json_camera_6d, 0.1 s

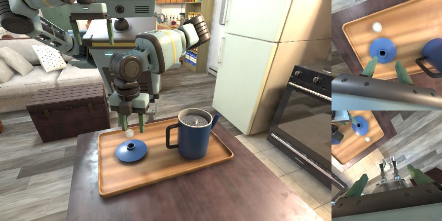R -263 -258 639, 0 86 52, -100 0 1, 110. L -109 58 575, 0 85 52, 98 9 -15, 51. Base. Camera 1358, 0 -85 -52
{"right": {"position": [-0.263, -0.258, 0.639], "rotation": [-0.008, 0.519, -0.855, -1.000, -0.001, 0.009], "gripper": 0.110}, "left": {"position": [-0.109, 0.058, 0.575], "rotation": [0.173, -0.514, 0.840, 0.985, 0.087, -0.150], "gripper": 0.051}, "base": [0.000, 0.000, 0.000]}

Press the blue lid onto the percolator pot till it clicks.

{"right": {"position": [-0.263, -0.258, 0.639], "rotation": [-0.008, 0.519, -0.855, -1.000, -0.001, 0.009], "gripper": 0.110}, "left": {"position": [-0.123, 0.092, 0.594], "rotation": [0.060, -0.518, 0.854, 0.998, 0.030, -0.052], "gripper": 0.051}, "base": [0.000, 0.000, 0.000]}
